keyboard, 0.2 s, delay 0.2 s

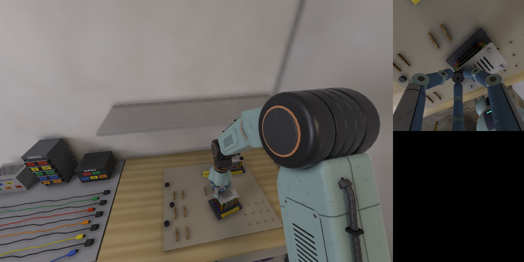R 96 612 420, 0 100 0, 65 1 -76, 23, tips 0 -20 147, 17 9 147, -18 10 147. Base. Camera 734, 0 56 83, 100 0 0

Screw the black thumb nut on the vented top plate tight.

> q26 z6
